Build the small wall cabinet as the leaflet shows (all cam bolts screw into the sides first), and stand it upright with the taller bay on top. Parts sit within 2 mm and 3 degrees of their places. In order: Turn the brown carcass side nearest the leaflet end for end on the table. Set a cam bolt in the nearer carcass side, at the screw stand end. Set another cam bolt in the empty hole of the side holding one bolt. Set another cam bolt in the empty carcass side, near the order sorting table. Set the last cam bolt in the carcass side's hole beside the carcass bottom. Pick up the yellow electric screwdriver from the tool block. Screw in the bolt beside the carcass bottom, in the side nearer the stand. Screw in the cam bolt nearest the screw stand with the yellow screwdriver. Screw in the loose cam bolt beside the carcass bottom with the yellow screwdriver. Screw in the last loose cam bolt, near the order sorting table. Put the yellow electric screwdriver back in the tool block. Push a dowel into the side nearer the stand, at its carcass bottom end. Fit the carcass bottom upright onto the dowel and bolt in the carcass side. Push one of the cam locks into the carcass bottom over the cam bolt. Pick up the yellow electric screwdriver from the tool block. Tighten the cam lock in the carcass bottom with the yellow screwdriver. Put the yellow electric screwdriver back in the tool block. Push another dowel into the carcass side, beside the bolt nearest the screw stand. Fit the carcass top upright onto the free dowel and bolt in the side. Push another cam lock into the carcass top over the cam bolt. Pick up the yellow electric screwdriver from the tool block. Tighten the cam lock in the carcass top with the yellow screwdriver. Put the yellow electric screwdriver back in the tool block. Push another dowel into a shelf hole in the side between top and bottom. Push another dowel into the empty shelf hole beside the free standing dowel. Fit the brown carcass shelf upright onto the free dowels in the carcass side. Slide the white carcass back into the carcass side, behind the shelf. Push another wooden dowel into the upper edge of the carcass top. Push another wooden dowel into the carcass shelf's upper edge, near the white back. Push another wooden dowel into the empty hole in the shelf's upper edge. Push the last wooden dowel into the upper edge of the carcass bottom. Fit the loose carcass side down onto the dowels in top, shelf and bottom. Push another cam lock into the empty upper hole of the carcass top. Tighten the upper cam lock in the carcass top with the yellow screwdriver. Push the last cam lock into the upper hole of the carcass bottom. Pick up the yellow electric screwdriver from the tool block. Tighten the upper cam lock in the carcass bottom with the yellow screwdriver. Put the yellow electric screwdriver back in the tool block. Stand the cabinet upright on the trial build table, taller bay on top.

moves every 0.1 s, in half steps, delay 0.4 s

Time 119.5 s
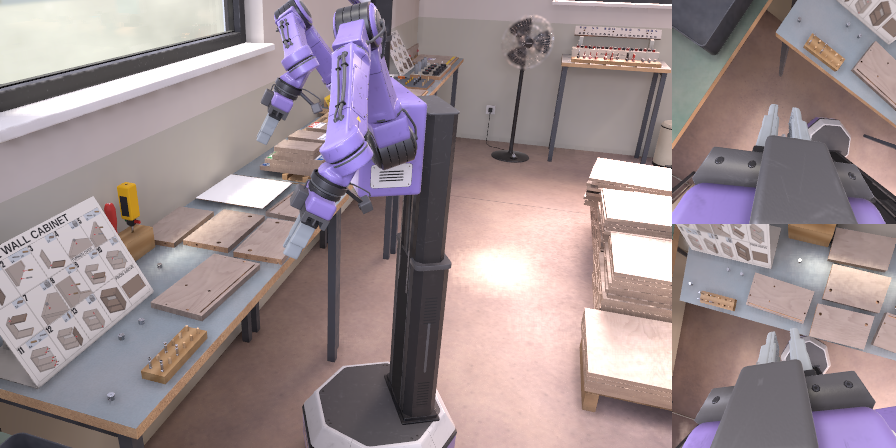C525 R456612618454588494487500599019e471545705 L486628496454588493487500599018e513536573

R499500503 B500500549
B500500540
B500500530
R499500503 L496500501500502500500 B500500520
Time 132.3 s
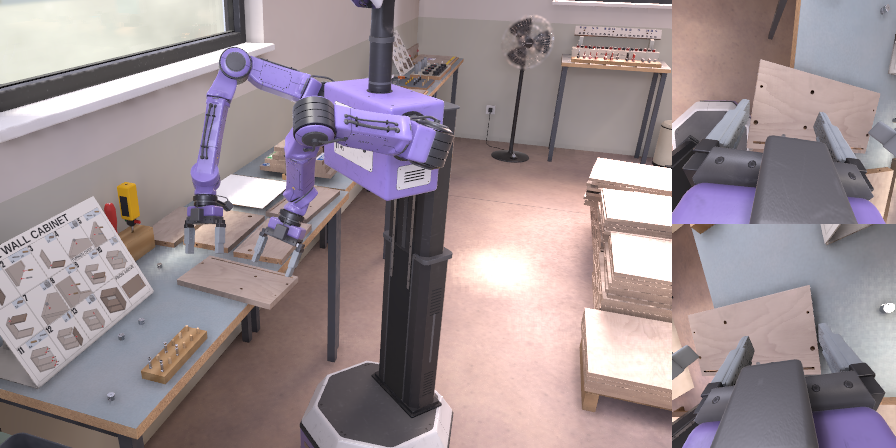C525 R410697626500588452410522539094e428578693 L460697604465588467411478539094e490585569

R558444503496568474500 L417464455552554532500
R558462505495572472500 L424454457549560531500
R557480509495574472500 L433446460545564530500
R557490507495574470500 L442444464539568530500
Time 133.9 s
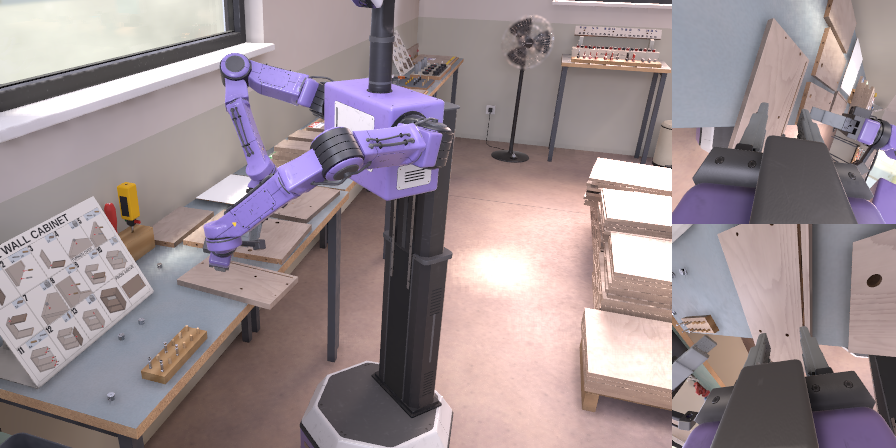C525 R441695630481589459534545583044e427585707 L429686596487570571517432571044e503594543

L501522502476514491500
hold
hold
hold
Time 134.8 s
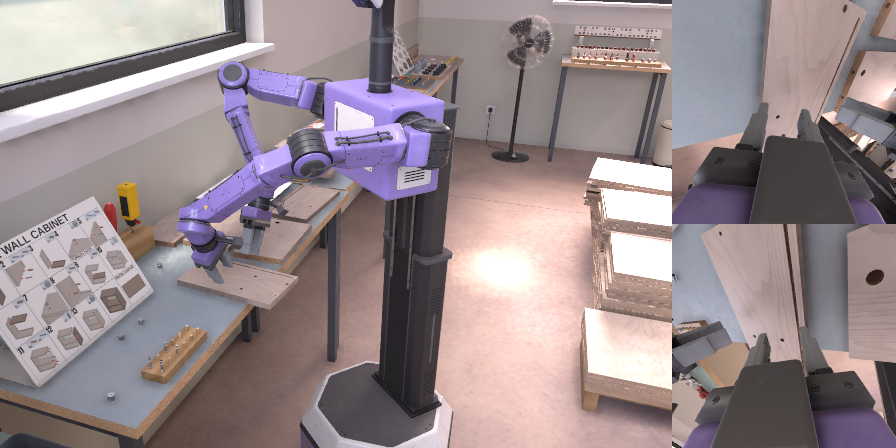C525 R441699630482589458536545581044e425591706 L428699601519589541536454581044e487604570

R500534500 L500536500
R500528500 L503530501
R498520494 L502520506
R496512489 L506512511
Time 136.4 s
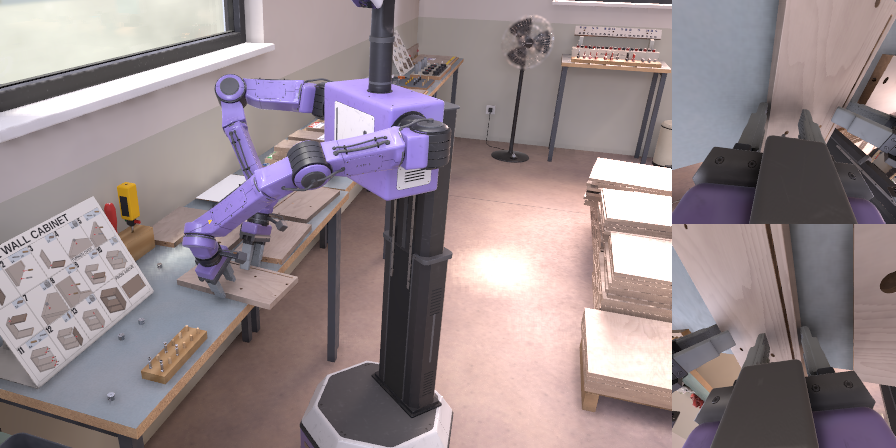C525 R441710628482590461537543582047e424599700 L429710602517590539537457582046e487611573

R490490482
hold
hold
hold
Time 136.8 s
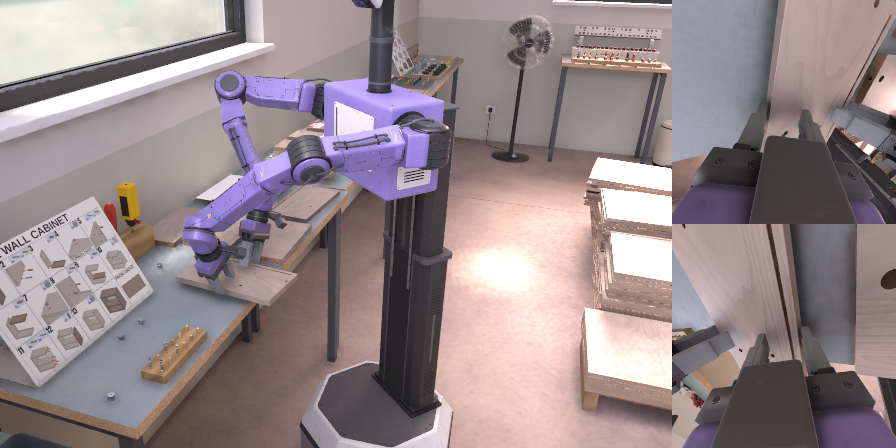C525 R441708628483591462538542583048e424596699 L429707601517591538537458583047e487608572

hold
R492484482493496504500 L515494522508496498500
R493480479493492504500 L521490519508492498500
R498478473491484505500 L531488511508484498500
R503482470491476505500 L541490504509476495500
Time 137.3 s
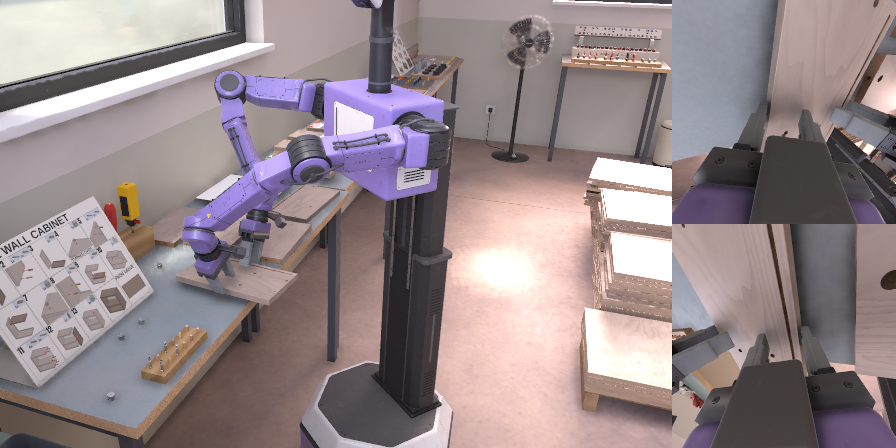C525 R441708628483591462537542583048e424596699 L429707601517591539537458583047e487607572

R506484467491468505500 L551494501509468495500
R508488464493464504500 L552496500510464497500
R505490463492462502500 L551498501510462497500
R505492463492462502500 L549498501510462497500
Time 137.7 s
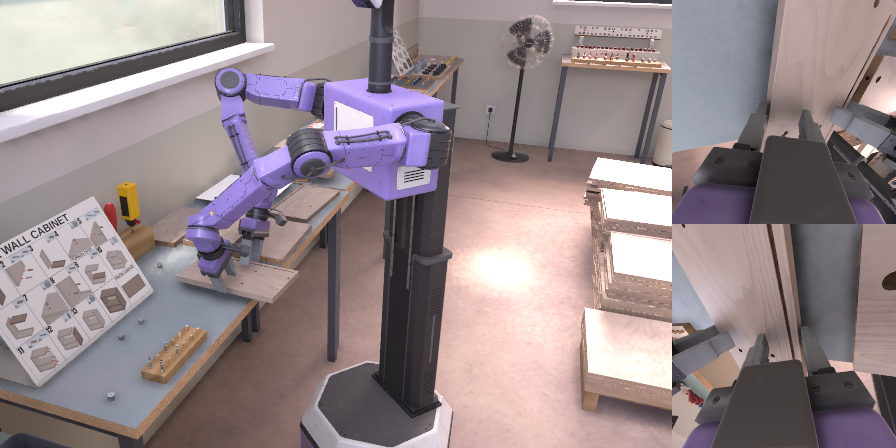C525 R441706627485591461533542585048e424594699 L431705600514591539532459585047e488603570

R503490461490460503500 L545498505510462497500
R501490462490460503500 L542498506510460497500
R499490463490460501500 L537498509510460497500
R494492462492460500500 L531498511510460499500
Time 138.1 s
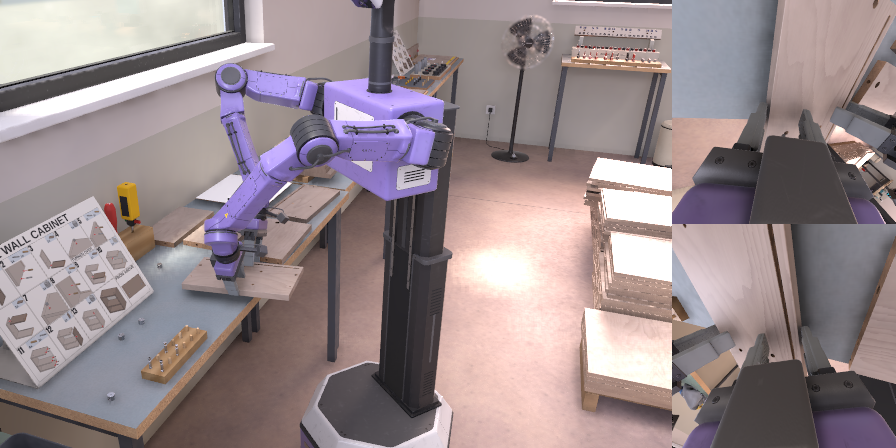C525 R443705625494591459515542590048e425590695 L438705596505591542514458590047e491594563

R490492463492458500500 L523498514508460500500
R487492464492458500500 L516496516509460501500
R483492466491458499500 L509496520509460501500
R479494467491460499500 L501496523509460501500
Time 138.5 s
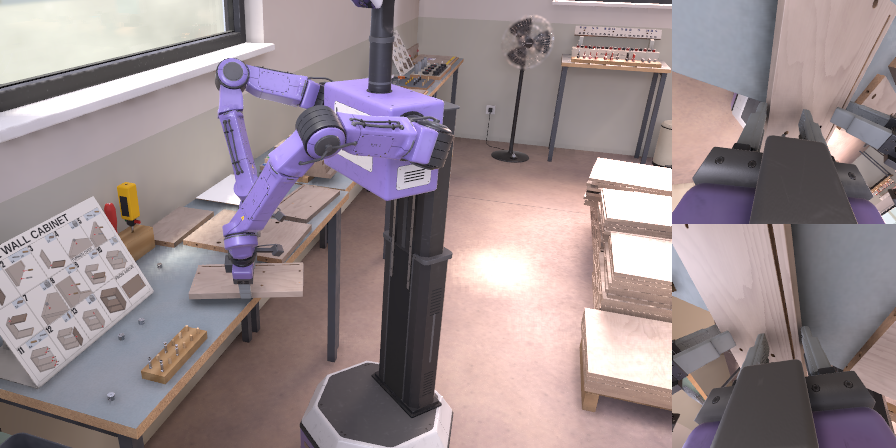C525 R443705622503591458494542590048e427585688 L445705593496591542493458590047e494587558

R475494468491460499500 L493496525509460501500
R471494469491460499500 L486496528509460501500
R466494471491458497500 L478496530509460503500
R462496472491460497500 L470494532509460503500
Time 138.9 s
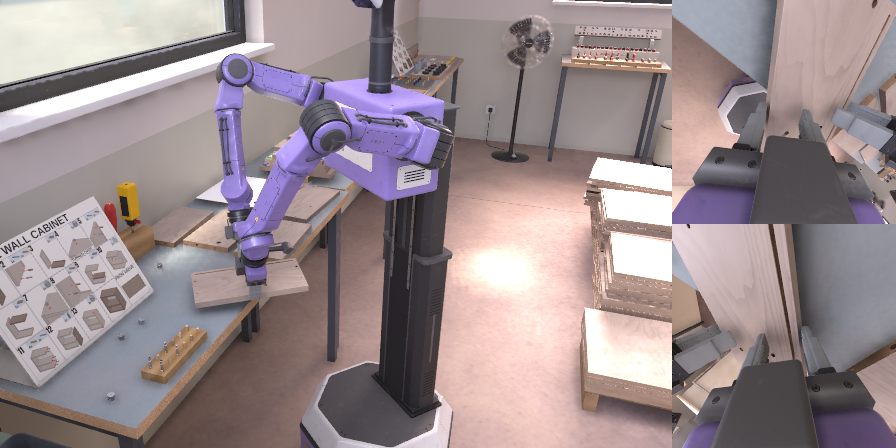C525 R439705619514591461472542587048e430579678 L448705592485591539472458586048e497584555

R459496475491460497500 L463494535509460503500
R455498476492460496500e493536485 L455492535508462504500
R452498480492460494500e493540485 L447492538508462506500
R452498480494462494500e490548488 L441492540506462506500
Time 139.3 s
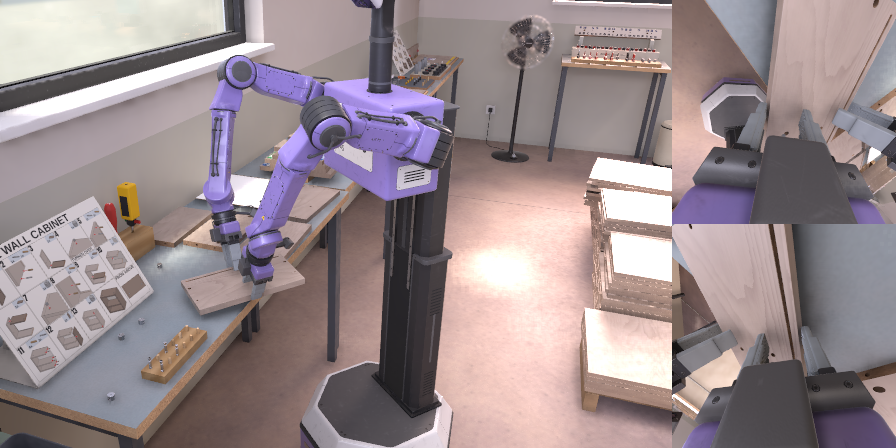C525 R431705617524591466449542576048e433579670 L447705593476591534449458575048e497582557

R450498482494462494500e490550495 L437492539507462508500
R451498484494462494500e490556495 L435492539507462508500
R453502485494464494500 L432494538507464508500
R460508485494468494500 L434498536506468506500
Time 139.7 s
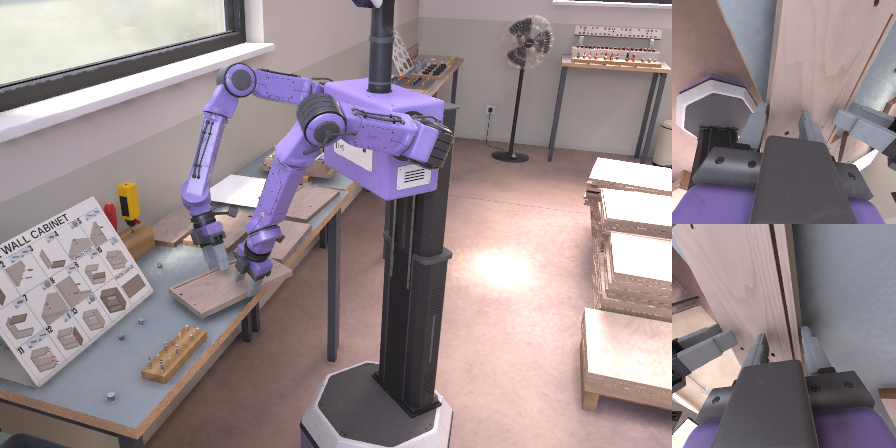C525 R421705616530591471435542563048e433583667 L442705596470591529435458563047e495581561

R470516486494474494500 L441504531504474507500
R483522486494480494500 L448512527505480509500
R498526488496486493500 L460516519503486510500
R511526488 L471516513
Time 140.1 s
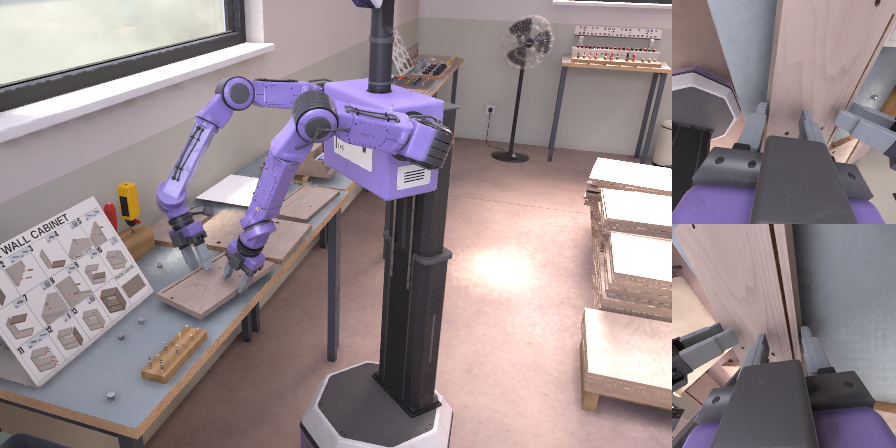C525 R408705615536591480421542545048e432594665 L433706601463591521421458545047e490582573

R522520489 L478508509
L480502509
hold
hold
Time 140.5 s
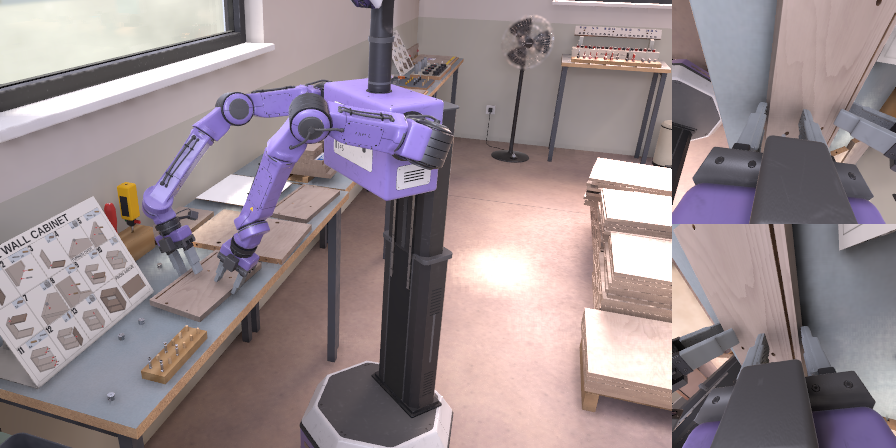C525 R402708615538591483417541538048e431602664 L429709603462591517417458537047e488585578

R515504493 L490500503
R506502498 L500498500
R499498503 L505494496
R495486504 L509486495
R493464504 L509464495503500501510
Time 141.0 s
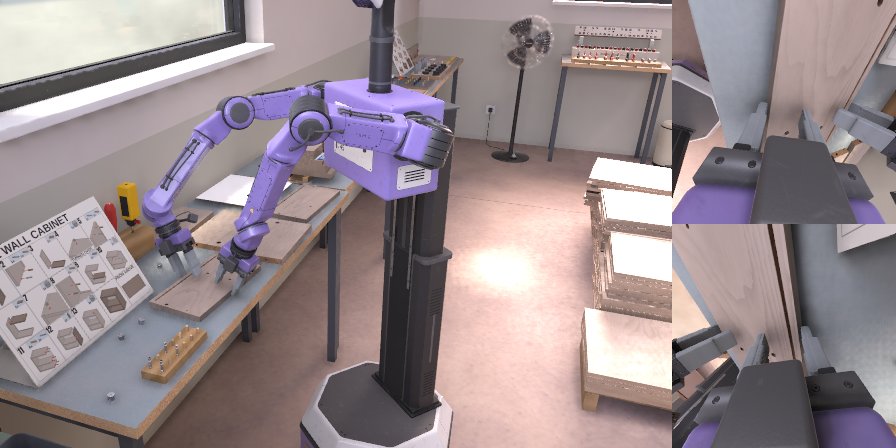C525 R402709615537591483417541538048e432605664 L429710603461591517417458537047e488587579

R494444502 L506446498
R499436503 L503436501500500500489
R501442502 L503442501
R501462502 L502462499
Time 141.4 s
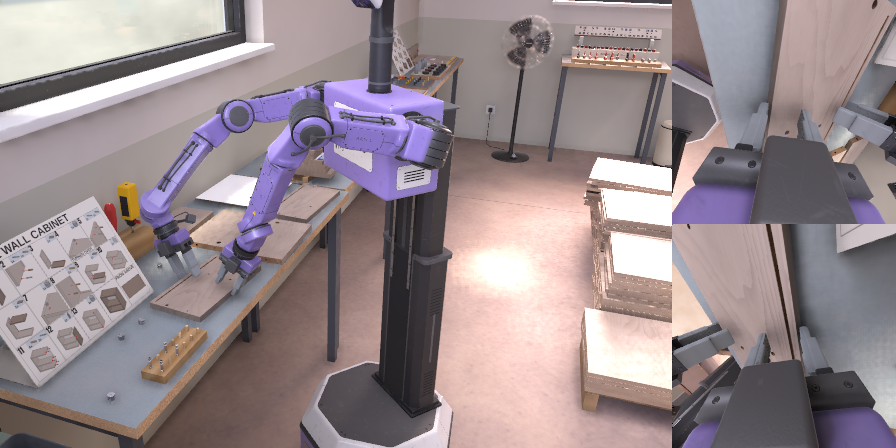C525 R402709615541589482418545537044e431607665 L429710602458589518419455536044e489587573

R500482500499500498500 L500482500
hold
hold
hold
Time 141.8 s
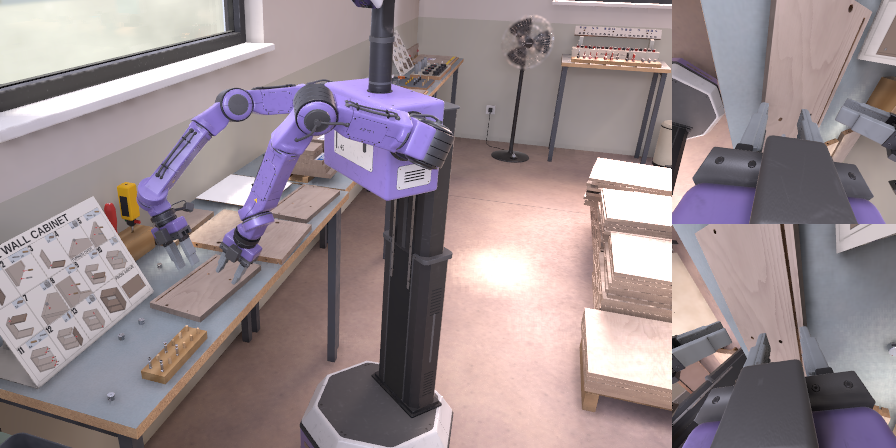C525 R401700615541589482418545537044e431599666 L430700602458589518419454536043e491578574

hold
hold
hold
hold
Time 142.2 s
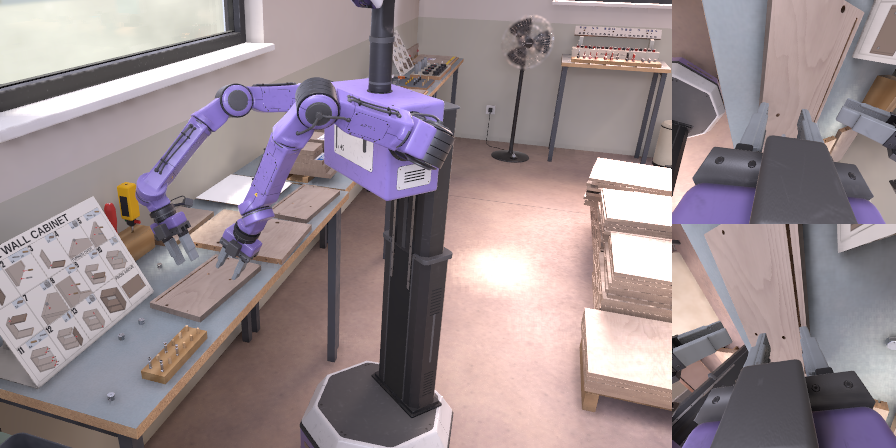C525 R401697615541589481419545536044e431597666 L430698602458589518419455536043e492576575

Le502504485
hold
R500498500 L499498498e503506476
R504474511 L490486476496496508500e511504457
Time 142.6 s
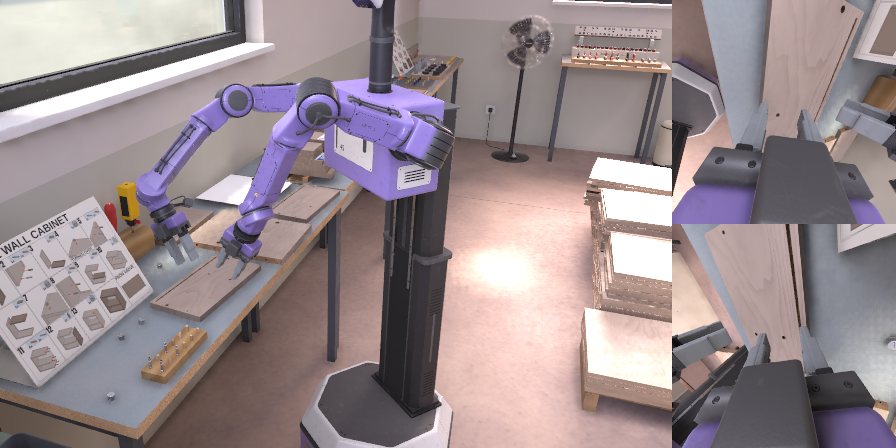C525 R401697615541589481419545536044e430597666 L430698602458589518419454536043e492576575

R509442529 L476468445490490516500e523500432
R514406550 L471448407484484522500e534488422
R520380563 L472432379477478526500e542474428
R520364571 L481426361474474523500e547462443
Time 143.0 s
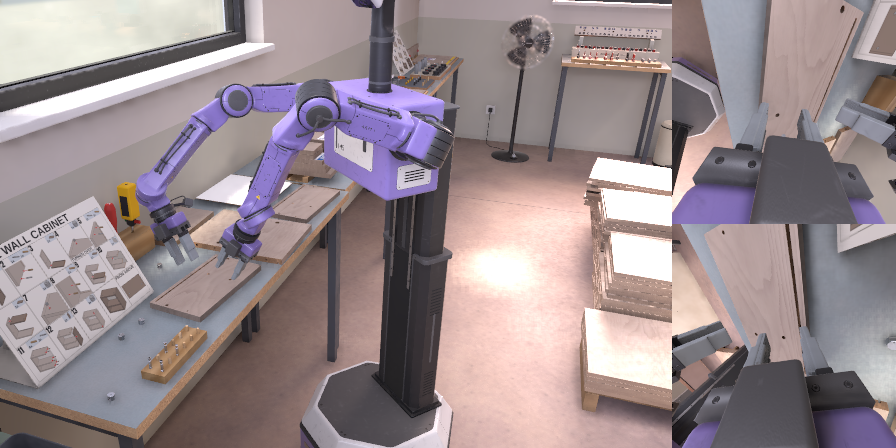C525 R401697616542589481419546536044e430596667 L430697601457589518419454536043e493577571

R522358575 L494428353471472520500e546456460
R522356575 L504432348471472513500
R522358575 L516438346471472507500
R522358575 L531442346473472500500
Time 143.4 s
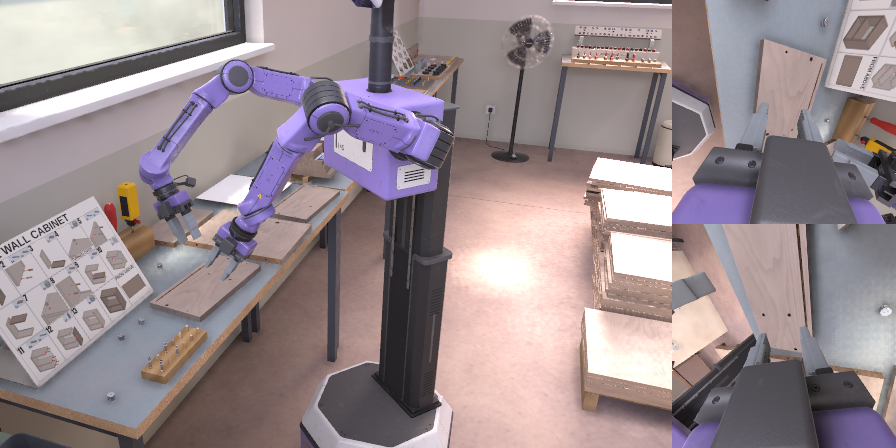C525 R403681624541589481419545537044e431582673 L425689585446584504421448533043e497575561

R522358577e566416569 L544448348475470495500
R522360575 L555452348478470490500
R520368569 L564460350483470485500
R516388558 L574466355486472477500
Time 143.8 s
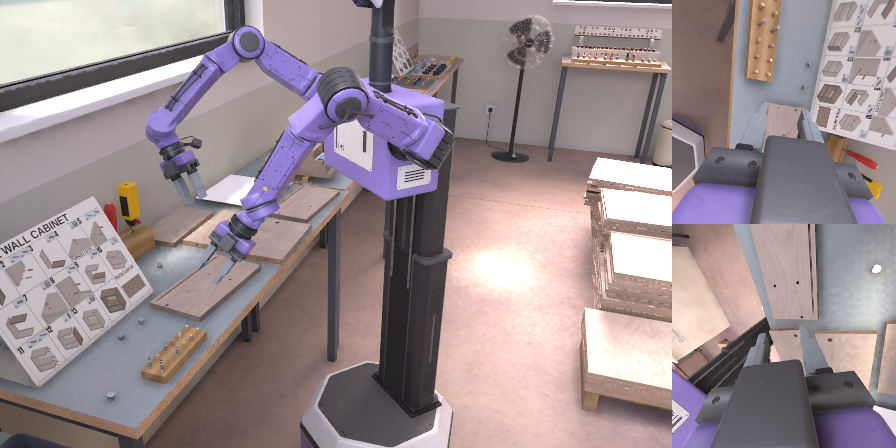C525 R406657637541589481418545537044e438561686 L426677559441578481420447529043e505567555

R513414546 L581470359492472473500e510470532
R507446529 L584476367499474471500e527482492
L585484377505476469500e551498436
L594492384516478464500e579516391
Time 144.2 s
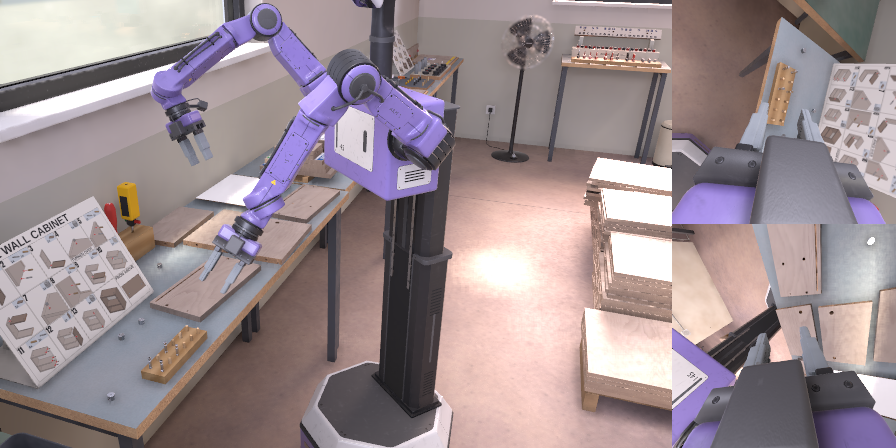C525 R410633649541589481419545537044e450548698 L436669533451578462413456521043e511558557

R501498497 L606500389530480457500e596536373
L607504406545488456500e598554377
L596506432558496463500e583564396
L572502463559502475500
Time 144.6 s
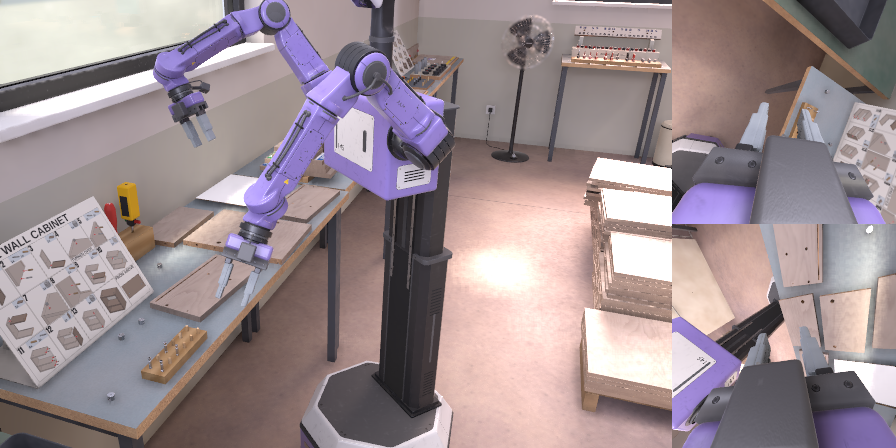C525 R411624655541589481419545536044e456544704 L451665510472585455404472507043e516554557

L547500483552506486500
L525498494536506495500
L510498499518504498500
hold
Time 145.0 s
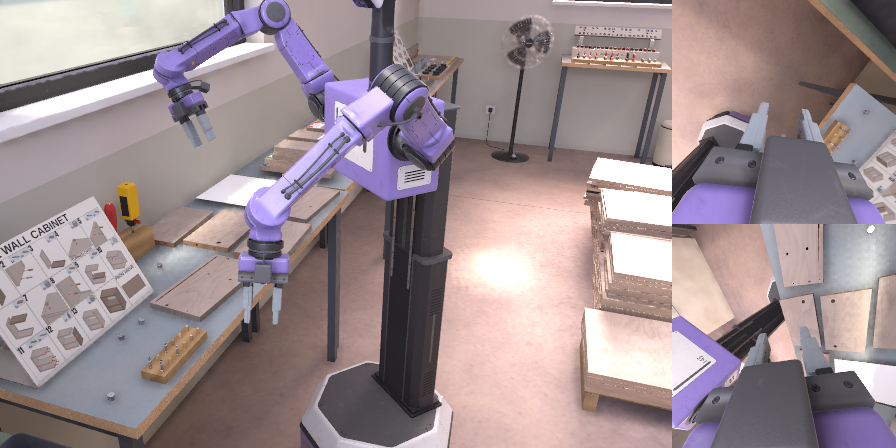C525 R411624654541589481419545537044e456544703 L469665495496598479400495495043e532562536

hold
hold
hold
B500500496
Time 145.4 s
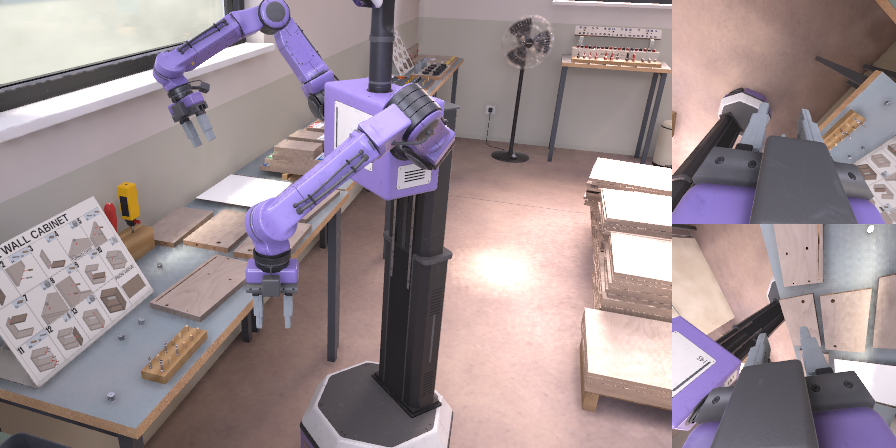C525 R411624654541589481419545537044e455543703 L473665493499600500400499497043e538569529

B500500484
B500500466
R499500504 L497500503 B500500448
L495498506 B500500436
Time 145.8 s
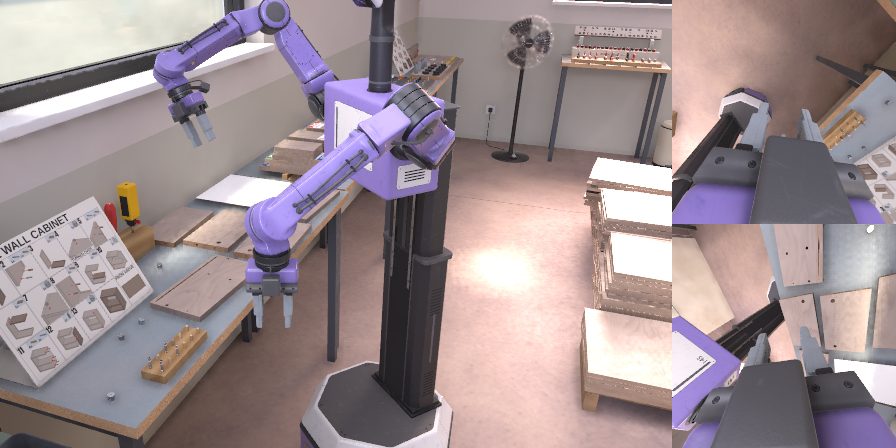C525 R411624654541589481419545536044e455543703 L473665493499600500400499498043e538569529

R499502509 L495498506 B500500430
B500500431
B500500437
B500500448
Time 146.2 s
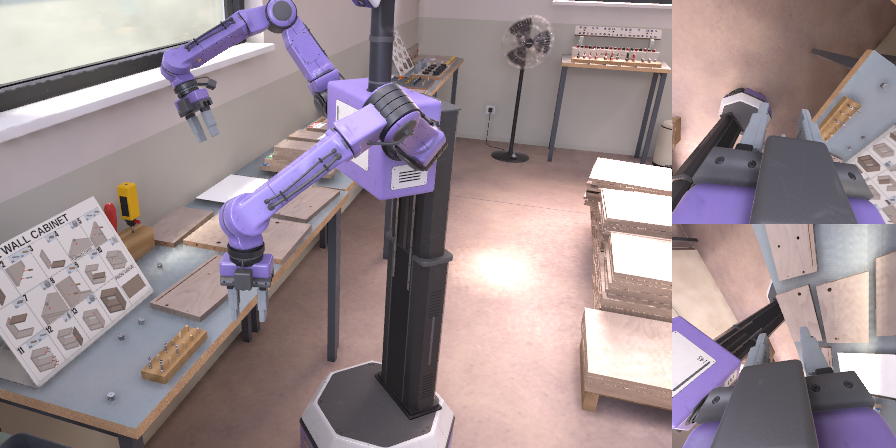C525 R412624668539589477423545545044e460543710 L457665501499600500400499508043e528569529

R501498496 B500500463
B500500481
L503500497
R500500494
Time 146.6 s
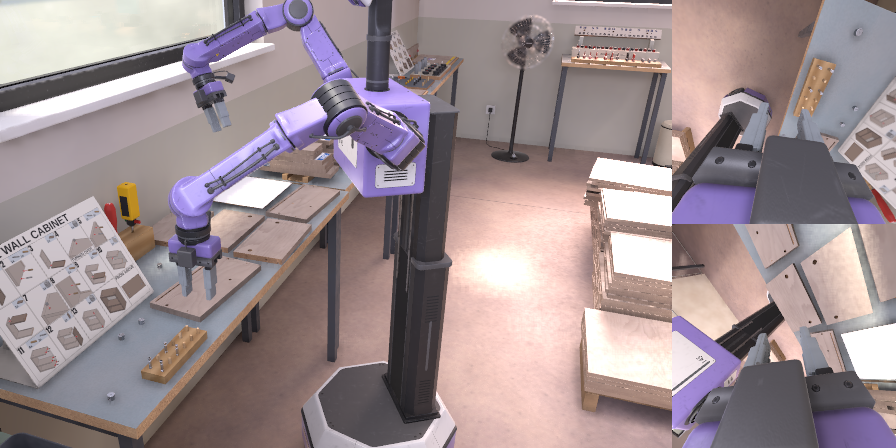C525 R417624693534589470433546559044e473543726 L429665521500600500404500527043e504569535

L503500495
hold
hold
hold
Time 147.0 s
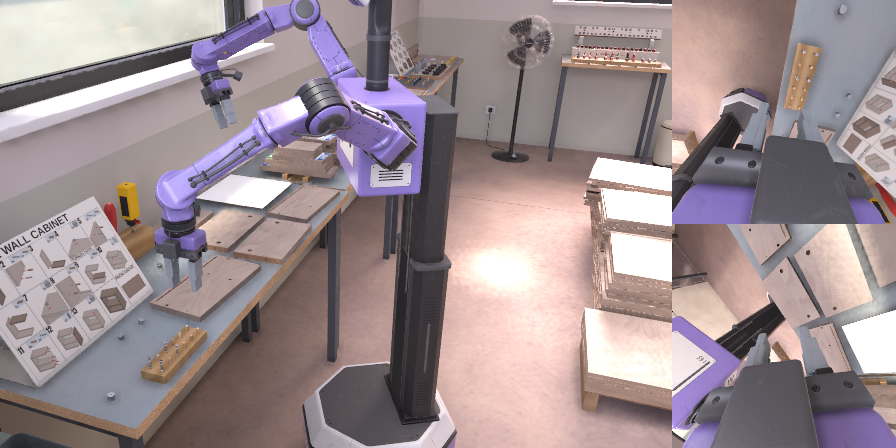C525 R419624700533589468436546562044e478543730 L423665527500600500405500532043e495569538

R500502500 L500502500
R500510500e500512500 L500512500e500512500
R502526499e500528500 L502528499e500528500
R500546500e500544500 L500546500e500544500
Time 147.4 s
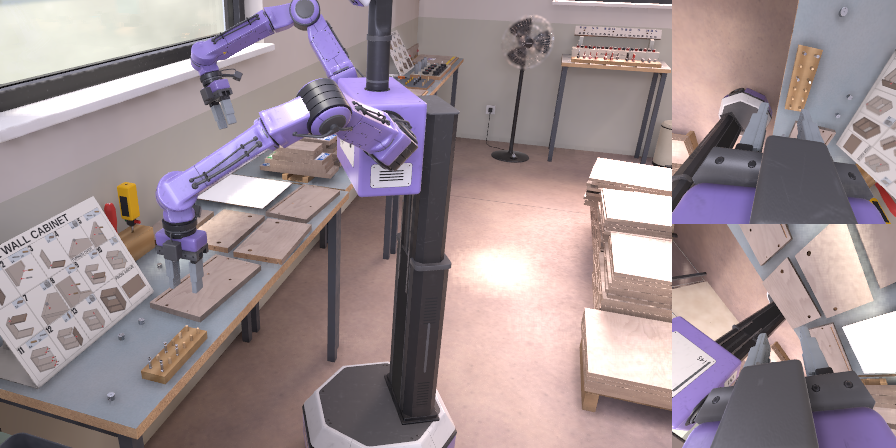C525 R419624699533589468436545562044e478543730 L423665527500600500405500532043e496569538

R500560500e496552501 L500560500e497554499
R498562501e496554501 L498560501e497556499
R500558500e498552501 L500558500e497554499
R500552500e500550500 L500552500e500552500
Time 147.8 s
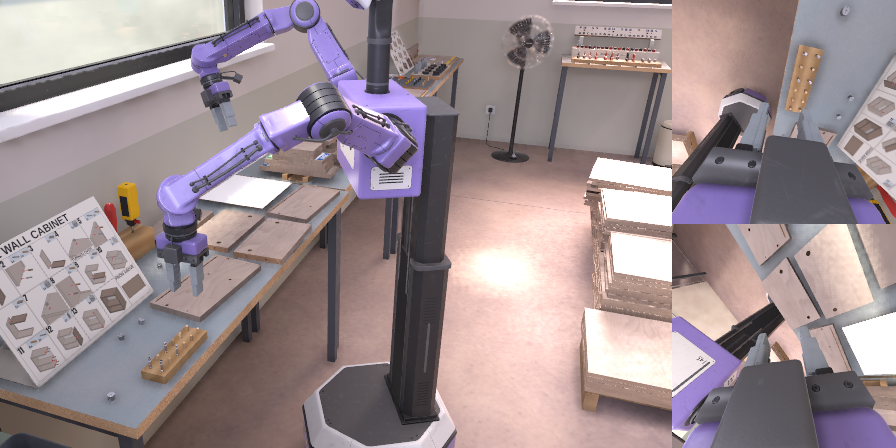C525 R420628699533589468436545562044e478547730 L423669526499600500405499532043e496573538

R502548499e502550499 L502548499e500550500
R502548499e502550499 L502548499e502550499
R500542500e504550499 L500542500e503546501
R500530500e504540499 L500530500e503536501
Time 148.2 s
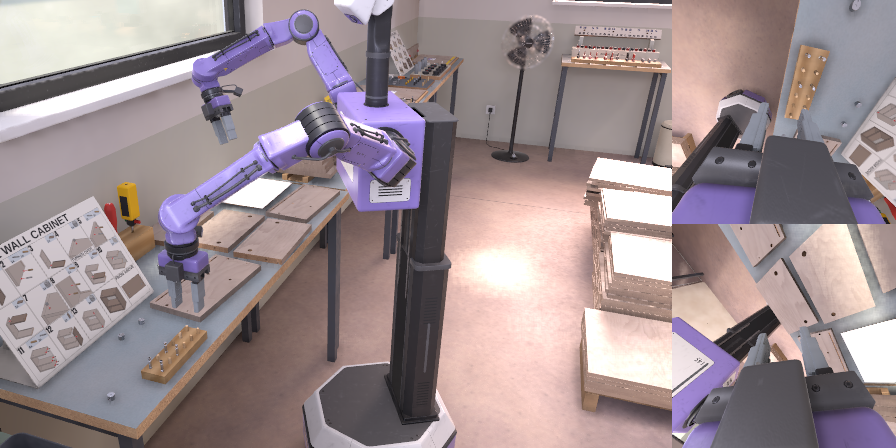C525 R419638699533589468436546562044e477554730 L423679526500600500405500532043e495581537

hold
hold
hold
hold
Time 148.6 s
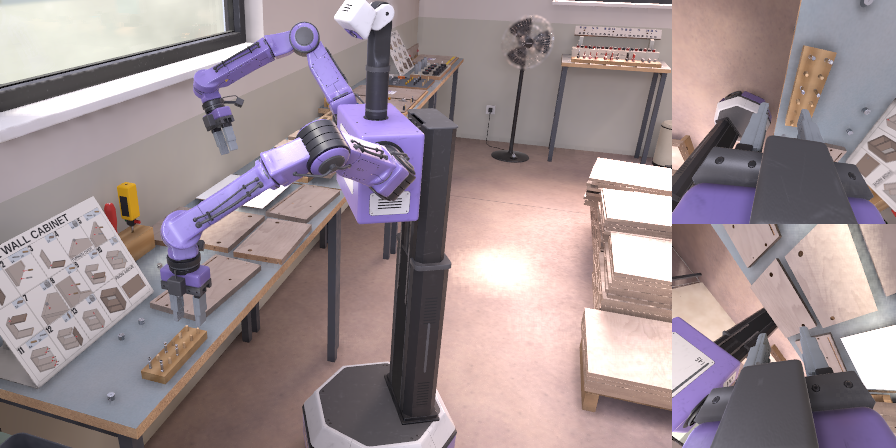C525 R419646699533589468436545562044e478563730 L423687526499600500405499532043e496589537

hold
L482514483500500500475
L463526461
L446540442
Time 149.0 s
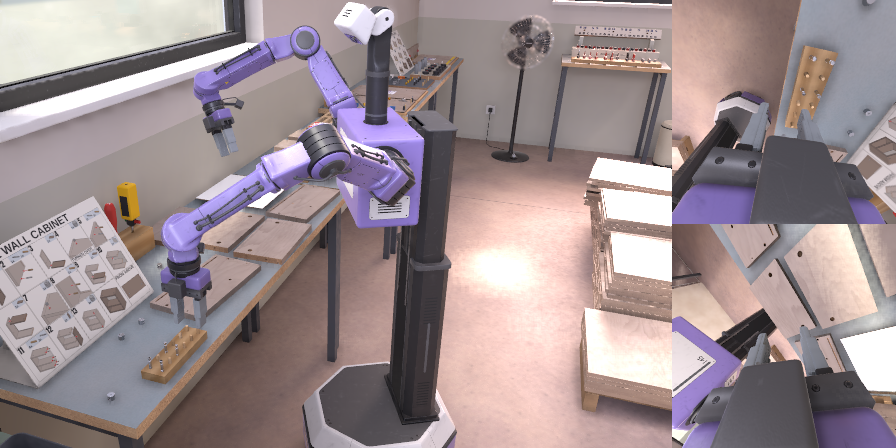C525 R420646699533589468436545562044e478566730 L423688526499600500405499532043e496592538

L438546436
L443544440500500500500
L454534454
L473520473
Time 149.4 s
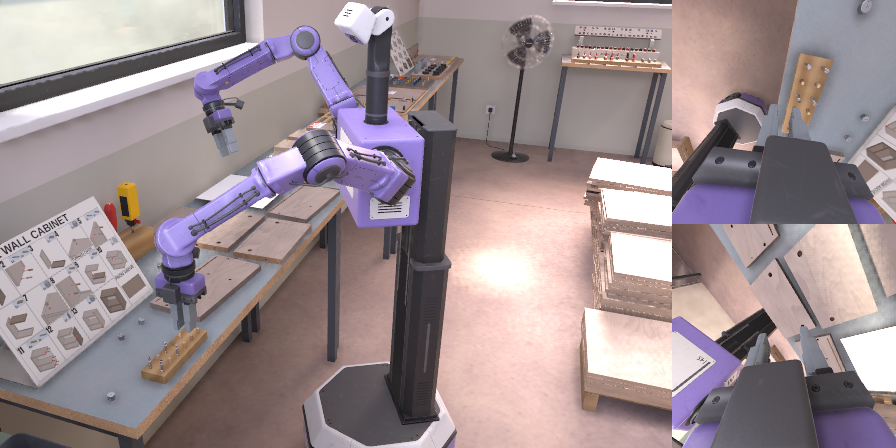C525 R420647699532589468436545562044e478566730 L419690523500600500405500532018e493595538

hold
hold
hold
hold
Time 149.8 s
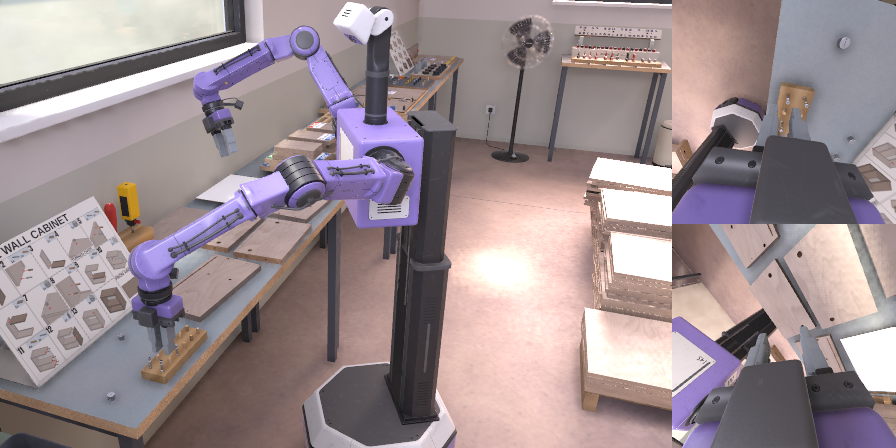C525 R419647699533589468436545562044e478566730 L410698512500600500405500532018e482611541

L500514500
L500526500
L500534500
L497534499
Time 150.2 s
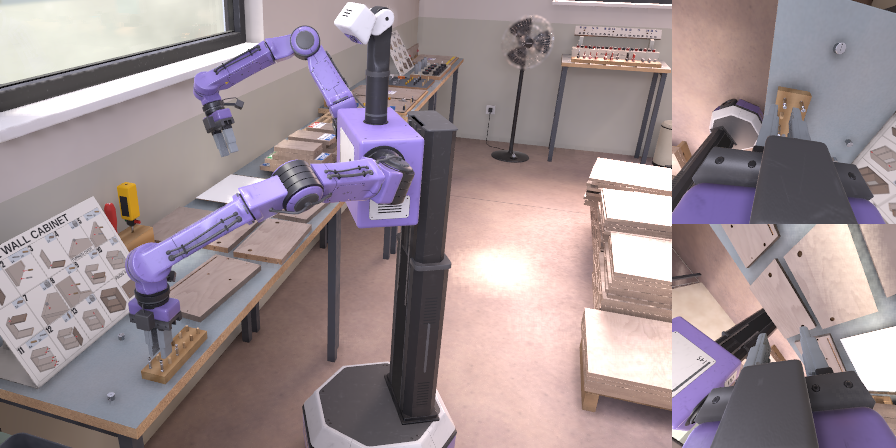C525 R420647699533589468436545562044e478566730 L409698512500600500405500532018e482612541

L497530499
L500528500
L500518500
hold
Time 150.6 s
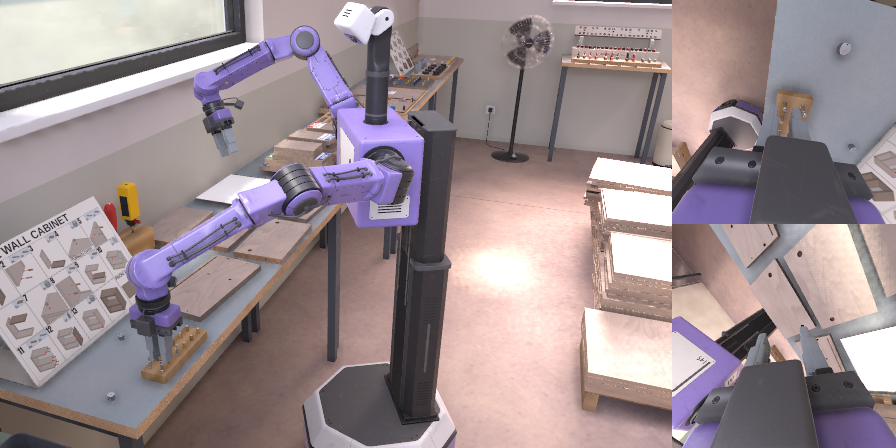C525 R419647699533589468436545562044e478566730 L409702512500600500405500532018e481614541

hold
L500500500500500500481
hold
hold
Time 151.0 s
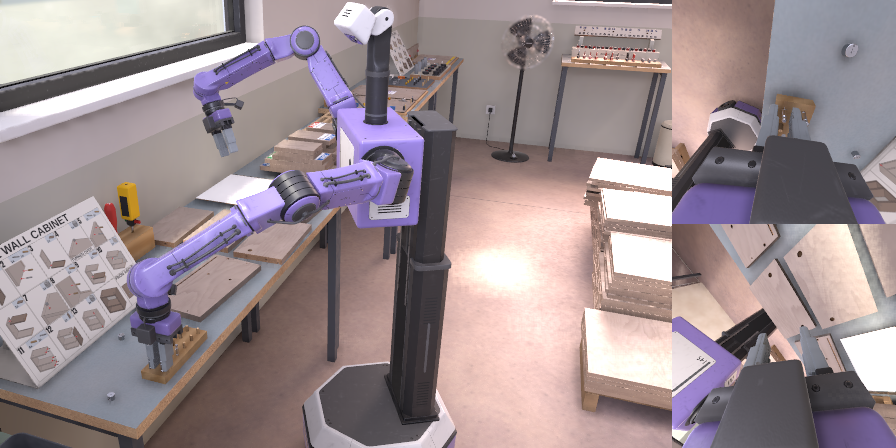C525 R419647699533589468436545562044e478566730 L409706512500600500405500532018e480618541

hold
hold
hold
hold
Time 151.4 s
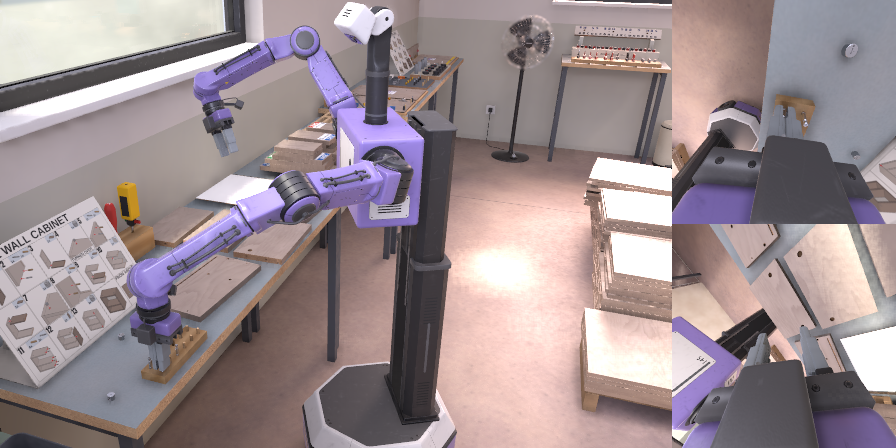C525 R419647699533589468436545562044e478566730 L409706512500600500405500532005e480618541

hold
L501500502
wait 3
L501466502
L501428502499498498500
L497384505500494500500e514426504
L495368510499486498500
L481384525500464500500
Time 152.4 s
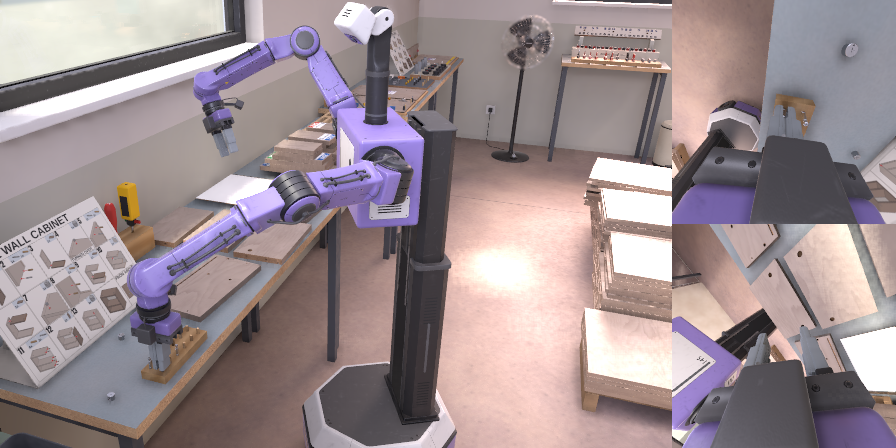C525 R419647699533589468436545562044e478566730 L409706512500600500405500532005e480618541

L467420542499442498500
L456464552500426500500
L453496557500420500500
L457514556500418500500
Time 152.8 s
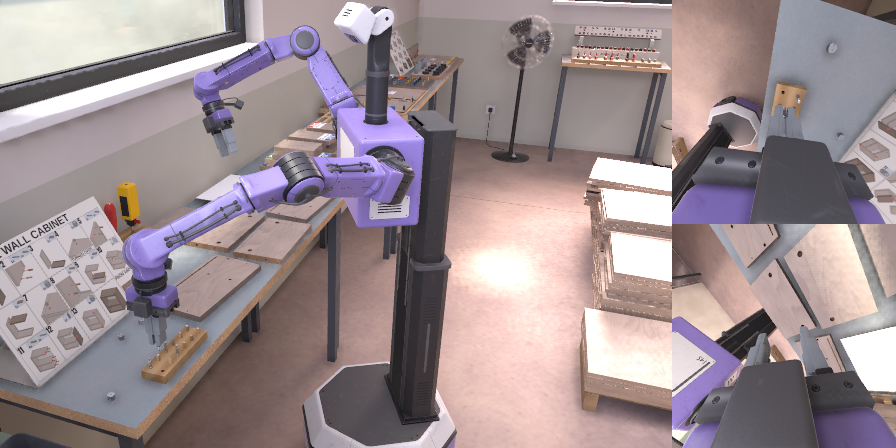C525 R420647699533589468436545562044e478566730 L408688513500600500404500527005e483608542

L459520557500416500500
L465520555501418502500
L469520556499418503500
L473520555499418503500
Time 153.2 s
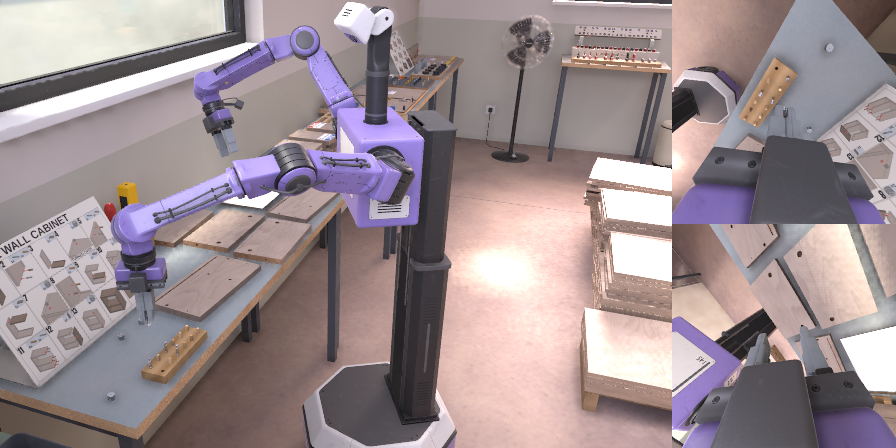C525 R419647699533589468436545562044e478566730 L401681522501600500401501484005e479605548

L478520555500416500500e482510535
L484520555500416500500e484502535
L490520556500418500500e489492533
L497520556500418500500
